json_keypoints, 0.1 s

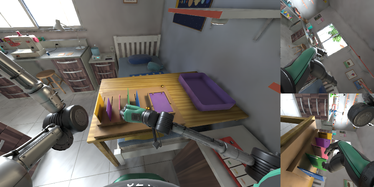R 405 41 143, 81 16 -57, -13 99 10, 28, tips 15 25 124, 24 68 125, 6 68 125, -10 40 66, -22 39 60. L 507 376 635, 96 -23 17, -23 -97 0, 96, tips 15 12 123, 21 -106 124, 4 -106 125, -13 -107 122, -28 -104 102. Base. Head -2 41. Camera 103 -3 556, 73 -2 -69, -3 -100 0
{"right": {"points": [307.8, 21.7, 211.0, 407.9, 18.0, 140.7, 401.8, 64.9, 145.6], "thumb": [15.4, 25.5, 124.1], "index": [23.6, 68.3, 125.2], "middle": [6.4, 67.9, 124.9], "ring": [-9.7, 40.4, 66.4], "little": [-21.6, 39.0, 60.2]}, "left": {"points": [392.4, 403.1, 614.8, 494.1, 319.5, 635.2, 520.7, 432.5, 635.4], "thumb": [15.0, 12.0, 123.1], "index": [21.1, -105.7, 124.2], "middle": [4.0, -106.2, 125.3], "ring": [-12.6, -106.9, 121.5], "little": [-28.1, -104.4, 102.2]}, "base": [0.0, 0.0, 0.000], "head": [-0.030, 0.711]}

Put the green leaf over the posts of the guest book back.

{"right": {"points": [328.8, 25.1, 200.1, 428.9, 24.4, 130.8, 423.5, 65.3, 135.1], "thumb": [15.3, 27.9, 124.1], "index": [23.6, 64.3, 125.2], "middle": [6.4, 63.9, 124.9], "little": [-21.4, 39.0, 60.2]}, "left": {"points": [392.7, 403.2, 614.7, 494.4, 319.6, 635.2, 521.0, 432.5, 635.3]}, "base": [0.0, 0.2, 0.000]}
